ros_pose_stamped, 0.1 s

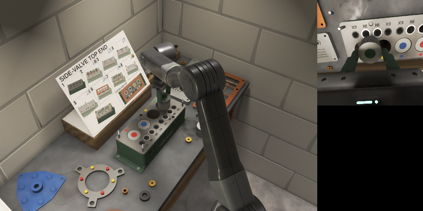R 544 -376 206, -1 1 -100, 6 100 1, 56. Base. Camera 67 485 1149, 35 -60 -71, -86 -51 0
pose: {position: {x: 0.5441, y: -0.3760, z: 0.2060}, orientation: {x: -0.030, y: -1.000, z: -0.004, w: 0.003}}
gripper: {position: 0.0557}
base: {forward: 0.0000, left: 0.0000, turn_left: 0.000}

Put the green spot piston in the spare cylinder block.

pose: {position: {x: 0.5659, y: -0.4001, z: 0.1926}, orientation: {x: -0.030, y: -1.000, z: -0.001, w: 0.000}}
gripper: {position: 0.0460}
